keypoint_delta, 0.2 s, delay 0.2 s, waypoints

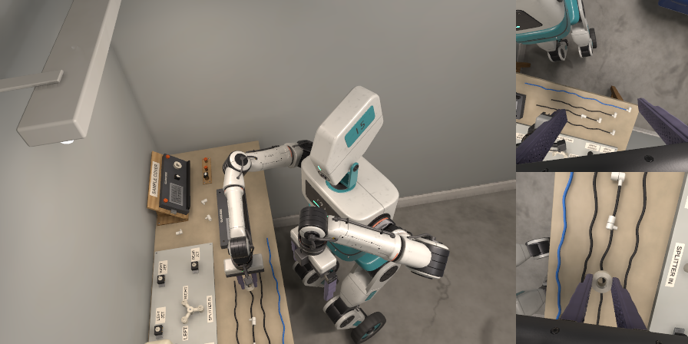R -174 1308 607, -1 100 -1, -99 -1 -12, 34. L 44 988 475, 0 100 0, 51 0 -86, 128. Base. Camera 1384, -8 75 66, 99 11 0

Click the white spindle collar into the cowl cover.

R481484587469500498534501506 L499500501 B500500500
